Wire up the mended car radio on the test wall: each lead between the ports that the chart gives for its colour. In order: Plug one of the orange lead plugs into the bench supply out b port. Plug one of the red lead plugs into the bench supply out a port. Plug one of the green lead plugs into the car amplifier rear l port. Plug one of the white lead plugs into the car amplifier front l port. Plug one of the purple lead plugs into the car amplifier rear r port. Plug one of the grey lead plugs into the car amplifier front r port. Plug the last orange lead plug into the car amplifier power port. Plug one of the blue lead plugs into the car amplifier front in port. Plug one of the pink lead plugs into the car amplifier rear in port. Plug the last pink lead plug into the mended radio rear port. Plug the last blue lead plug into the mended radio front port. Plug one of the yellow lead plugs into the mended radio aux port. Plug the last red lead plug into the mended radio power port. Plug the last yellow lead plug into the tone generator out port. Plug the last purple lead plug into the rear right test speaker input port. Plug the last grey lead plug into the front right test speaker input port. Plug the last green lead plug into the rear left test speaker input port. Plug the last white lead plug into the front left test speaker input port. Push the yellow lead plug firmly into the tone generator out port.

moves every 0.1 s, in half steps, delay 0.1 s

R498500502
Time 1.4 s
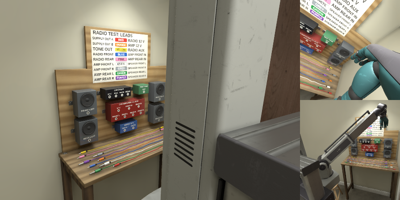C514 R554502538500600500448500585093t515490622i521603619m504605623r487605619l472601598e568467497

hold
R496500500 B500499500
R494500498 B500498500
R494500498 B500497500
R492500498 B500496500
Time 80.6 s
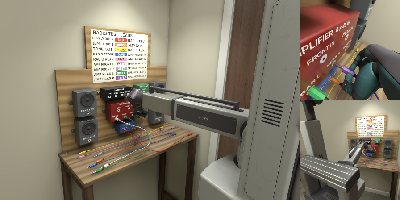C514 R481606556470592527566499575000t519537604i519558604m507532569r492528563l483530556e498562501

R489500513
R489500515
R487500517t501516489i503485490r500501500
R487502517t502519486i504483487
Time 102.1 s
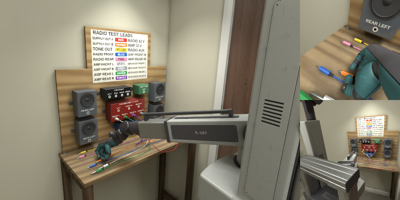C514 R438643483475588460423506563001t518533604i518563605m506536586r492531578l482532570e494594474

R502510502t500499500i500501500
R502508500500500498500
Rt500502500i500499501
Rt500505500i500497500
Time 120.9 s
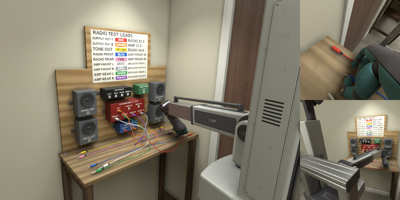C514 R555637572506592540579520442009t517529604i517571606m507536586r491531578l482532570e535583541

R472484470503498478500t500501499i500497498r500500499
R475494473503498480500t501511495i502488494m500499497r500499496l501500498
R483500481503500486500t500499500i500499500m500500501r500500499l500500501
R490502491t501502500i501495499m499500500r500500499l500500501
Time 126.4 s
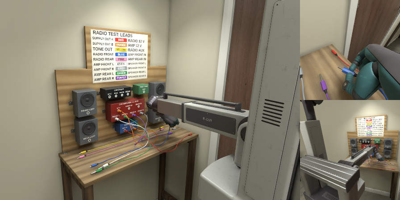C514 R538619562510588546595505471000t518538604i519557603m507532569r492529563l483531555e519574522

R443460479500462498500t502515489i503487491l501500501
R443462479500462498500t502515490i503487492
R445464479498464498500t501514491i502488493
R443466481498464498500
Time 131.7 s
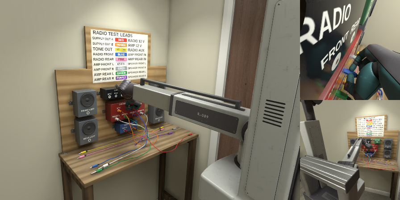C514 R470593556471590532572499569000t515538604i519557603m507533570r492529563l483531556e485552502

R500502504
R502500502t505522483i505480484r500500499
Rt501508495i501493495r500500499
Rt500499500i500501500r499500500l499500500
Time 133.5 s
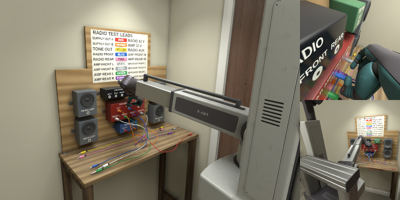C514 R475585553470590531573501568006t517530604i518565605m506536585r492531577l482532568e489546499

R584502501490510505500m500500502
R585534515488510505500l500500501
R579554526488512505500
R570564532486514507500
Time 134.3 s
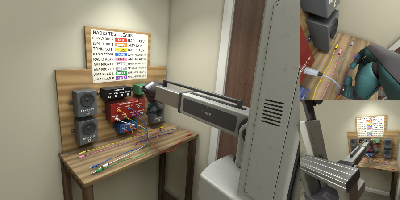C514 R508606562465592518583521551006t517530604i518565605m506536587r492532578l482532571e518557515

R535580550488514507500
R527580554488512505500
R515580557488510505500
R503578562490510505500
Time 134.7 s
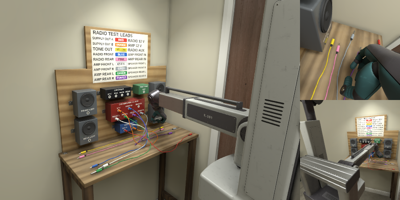C514 R514622572462592513586529542006t517530604i518565605m506536587r492532578l482532571e522567527

R487566561494508504500
R475556555496506502500
R474542539
R481532525
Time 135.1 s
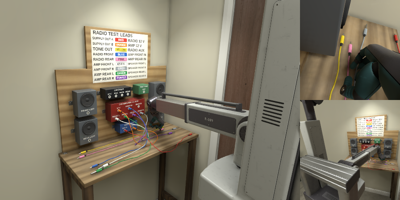C514 R509637586461591510587534536006t517530604i518565605m506536587r492532578l482532571e518581545

R491526512500500502500
R500522502
R508516492500500500500
R517508483
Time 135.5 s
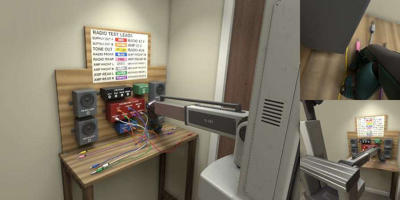C514 R508642587460591510587534535006t517530604i518565605m506536587r492532578l482532571e517585546

R525502473
R530502468
R532500464i499501500
R534500466
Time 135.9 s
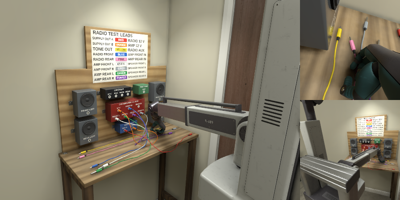C514 R515643579460591511587534536006t517530604i518565605m506536587r492532578l482532571e523586538

R528500471
R519500481
R511502491
hold
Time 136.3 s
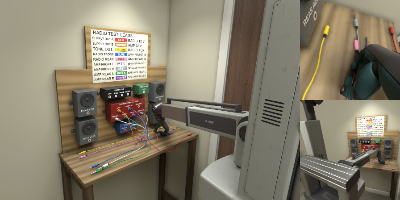C514 R519643574460591511587534536006t517530604i518565605m506536587r492532578l482532571e528586534

hold
hold
hold
hold
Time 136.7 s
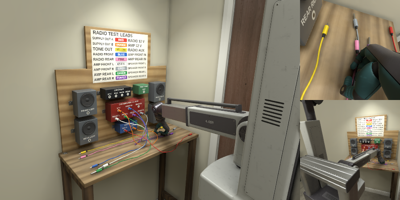C514 R519643574460591510587534536006t517530604i518565605m506536587r492532578l482532571e528586534

hold
hold
hold
R502502496
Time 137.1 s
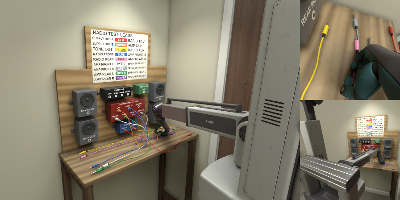C514 R519643574460591510587534536006t517530604i518565605m506536587r492532578l482532571e528586534

R509502490
R515500485
R517500483
R515500485
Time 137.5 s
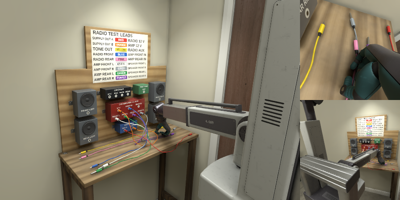C514 R522643571460591510587534536006t517530604i518565605m506536587r492532578l482532571e530585530

R511500489i500501501
hold
R502502500i500501501
hold
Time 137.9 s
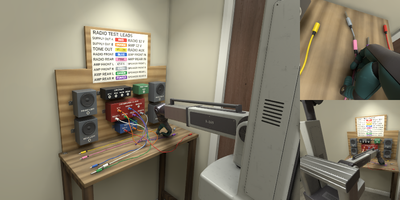C514 R523643570460591510587534536006t517530604i518565605m506536587r492532578l482532571e531585529

hold
Ri499502500
hold
hold
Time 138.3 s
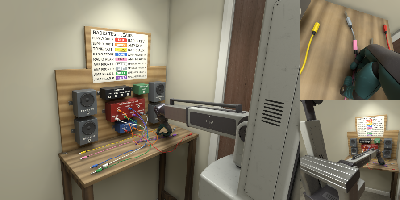C514 R523643570460591510587534536006t517530604i518565605m506536587r492532578l482532571e531585529

Ri499502501
hold
Ri499503501
R504500498
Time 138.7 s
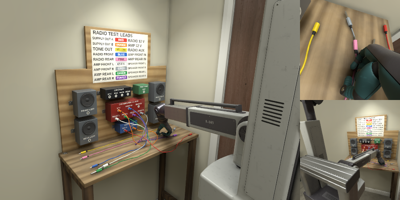C514 R523643570460591510587534536006t517530604i518565605m506536587r492532578l482532571e531585529

R508500492
R513500487i499502501
R517502483
R517502485
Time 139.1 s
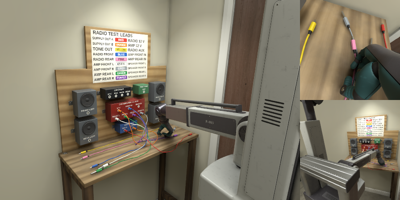C514 R526643567460591510587534536006t517530604i518566605m506536587r492532578l482532571e534585526

R513502489
R506502494
hold
hold
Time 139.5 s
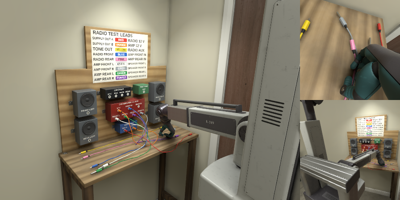C514 R528643565460591510587534536006t517530604i518566605m506536587r492532578l482532571e535585524

Ri499501502
hold
hold
hold
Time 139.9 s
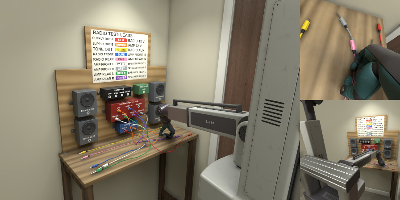C514 R528643565460591510587534536006t517530604i518565605m506536587r492532578l482532571e535585524

hold
R502502496i499502501
R507502490
R513502487
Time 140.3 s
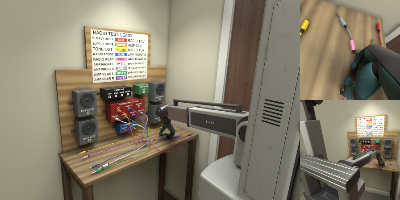C514 R528643564460591510587534536006t517530604i518565605m506536587r492532578l482532571e536585523

R517502483i499503501
R515502485
R511502491
R506502496
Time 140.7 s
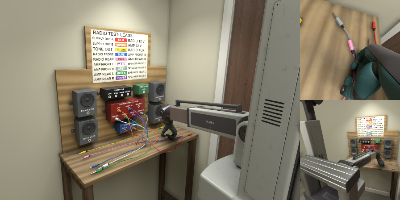C514 R531643561460591510587534536006t517530604i518565605m506536587r492532578l482532571e539585520

hold
Ri499503501
hold
hold
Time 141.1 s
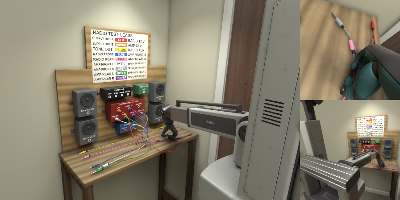C514 R532643560460591510587534536006t517530604i518565605m506536587r492532578l482532571e539585519

hold
hold
hold
hold
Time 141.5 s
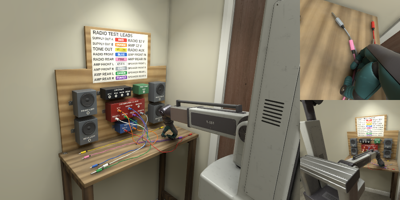C514 R532643560460591510587534536006t517530604i518565605m506536587r492532578l482532571e539585519

hold
hold
R502500502
R500494502i499504501
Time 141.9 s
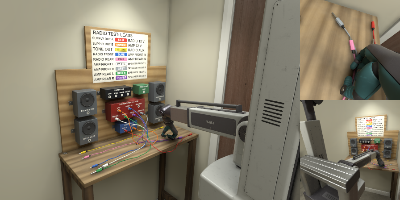C514 R532643560460591510587534536006t517530604i518565605m506536587r492532578l482532571e539585519

R500486504
R500478506502504498500i500500499
R504474508504512494500i500498499
R508474508506518492500i500497499
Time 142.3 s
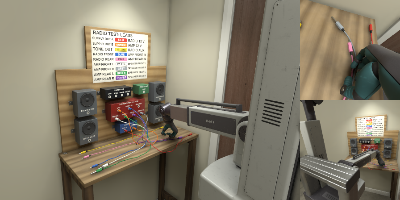C514 R532639561462592512588532534007t517530604i517568605m506536587r492532578l482532571e539583520

R512476509511524491500i500498500
R516482509513528489500
R518490509513532487500
R518494509513534487500
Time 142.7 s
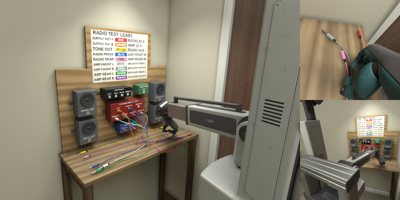C514 R535635563472593526596523518006t517530604i518566605m506536587r492532578l482532571e535580519

R518494509513532487500
R517494511513532487500
R519496511513532487500
R520500509513528489500
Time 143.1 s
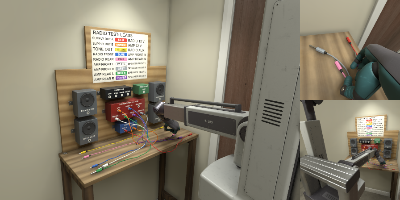C514 R540633566490591540599513495006t517530604i518566605m506536587r492532578l482532571e530582521

R518502509511524491500
R514502507506518492500
R508502504504512494500
R504502502
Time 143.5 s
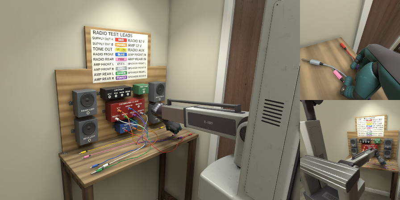C514 R544633567503588547598507479006t517530604i518566605m506536587r492532578l482532571e527585524

R502502502
hold
hold
R500500502500504500500i500499500
R498500504500508500500t500502500i500497499m500500499r500499499l501500500
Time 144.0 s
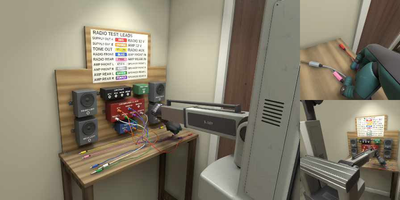C514 R544633567505588548597507478006t517530604i518566605m506536587r492532578l482532571e526586525

R498500504500514500500t500500501i500499500m500501500r500499500
R498500504500520502500
R498500506500524502500m500500501l500500501
R498500508498528500500
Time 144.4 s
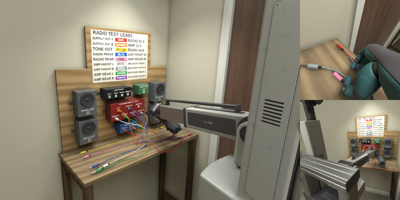C514 R544633568510588547594508466005t517530604i518565605m506537587r492531578l482532570e523586530

R496502508498528500500
R496502506500524500500
R498502504500518500500
R500502504500512500500
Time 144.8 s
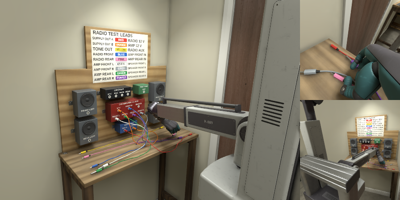C514 R543633569519588544585508448005t517530605i518565605m506536587r492531579l482532571e520586537

hold
hold
hold
R504508508t500501499i500499499
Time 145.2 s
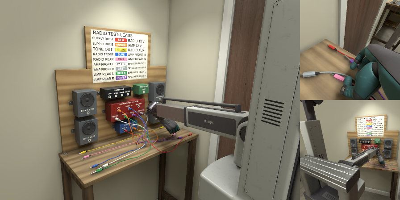C514 R543634569521588543583507445005t517530605i518565605m506536587r492531579l482532571e520586538

R505520514t501506497i501495497m500500498r500500498l501500499
R509530521498498500500t500502500i500498500m500500499r500500499l500501500
R511536525500496500500t500503499i500497499
R507532518t501508496i502492496m500499497r500499496l501500497
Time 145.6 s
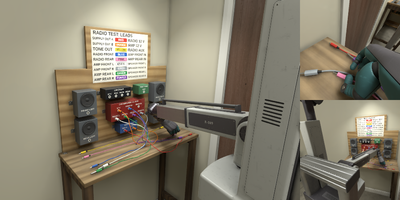C514 R544638572520588543584507445000t518534603i518562604m506536586r492531578l482532570e521590541

R502524508t500499500i500501500m500500501r499500500l500500501
R498514504t500497502
R498506504r500501502l500500502
R498506504i499502501
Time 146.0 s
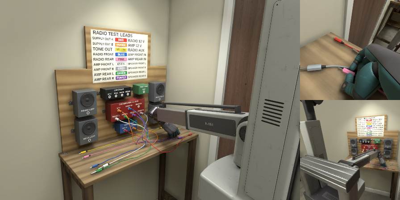C514 R545643575520588543584507447000t518534603i519562604m506536587r491531578l481532570e521595543

R498508504
R498510502
R500510502t500502500i500499501
R498510502t499505500i500497501
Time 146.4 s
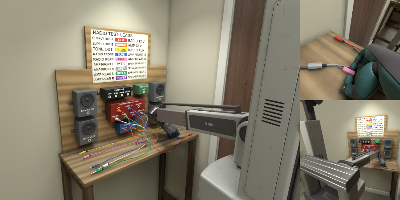C514 R545644575520588543584507446001t518533604i519562603m506536587r492532578l482532571e521596543

Rt500505500i500497501
Ri499502502
Rt501503497i501496499m500500499r500500499
Rt502514490i503485492m500499496r500499496l501500497
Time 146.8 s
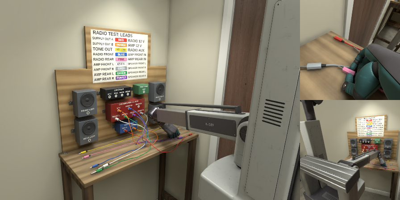C514 R545644575520588543584507447000t518537604i519561603m506536587r492532578l482532571e521596543

Rt503523482i505477483m500498496l502499496
Rt504526479i506476480m500498496r500499496
Rm500498496r500499496l502500496
R498502504m500498496r500499496l502499496
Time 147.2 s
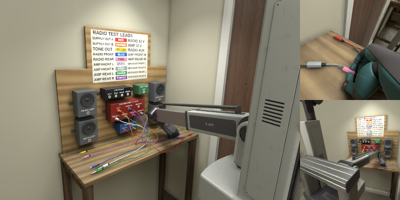C514 R544645575520588543584507447000t518539603i519558601m506534582r492531575l483531566e521596543

R500498502t505526477i506477481m500499496r500499496l501499496
R500490502i506476480m500499496r500499496l501499496
R500480502t504525478i506477481m500499496r500499496l500500496
R502470500t503522482i505480485m500499496r500499496l501500496
